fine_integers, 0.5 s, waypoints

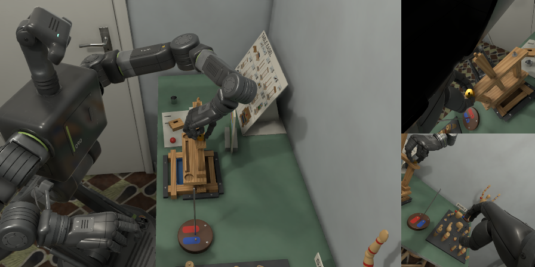R 372 -313 310, 38 18 -91, 82 38 42, 46, tips 15 16 124, 24 77 125, 6 77 125, -10 40 66, -21 39 59. L 442 76 294, 1 0 -100, 99 17 1, 17, tips 15 -31 124, 23 -63 125, 6 -64 125, -10 -43 56, -22 -42 51. Base. Camera 647 -621 1021, -20 68 -71, 96 28 0
37191,-31324,31047,15337,24104,5323,4612,1459,1618,12443,2378,7722,12529,647,7739,12532,-958,4047,6608,-2137,3928,5943,44213,7644,29362,20256,23968,145,1750,1462,-3112,12365,2334,-6309,12508,601,-6414,12512,-1049,-4281,5592,-2196,-4161,5095,0,0,0

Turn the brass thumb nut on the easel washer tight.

37204,-31371,31035,15334,24095,5324,4572,1465,1614,12444,2376,7736,12530,644,7745,12528,-959,4046,6614,-2120,3938,5944,44233,7638,29303,20235,23978,207,2811,1478,-2564,12393,2365,-6863,12508,600,-6976,12511,-1060,-4245,5689,-2153,-4161,5084,12,-1,0
